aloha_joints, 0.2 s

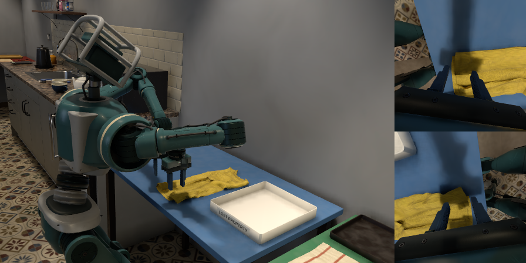R joints 101 36 -113 133 84 -72 7, 307 -111 875, 3 0 -100, -100 3 -3, 46. L joints 111 12 -118 119 -83 61 170, 320 15 879, 2 1 -100, 94 -35 2, 46. Torso joints 357. Base. Camera -407 -1133 1507, 59 75 -31, 79 -60 5
[1.944, 0.201, -2.067, 2.074, -1.444, 1.056, 2.964, 0.42, 1.769, 0.630, -1.964, 2.316, 1.471, -1.265, 0.130, 0.42, 0.357, 0.000, 0.000, 0.000]

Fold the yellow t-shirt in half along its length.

[1.936, 0.204, -2.081, 2.086, -1.472, 1.042, 2.968, 0.42, 1.754, 0.613, -1.971, 2.314, 1.446, -1.258, 0.151, 0.42, 0.357, 0.000, 0.000, 0.000]
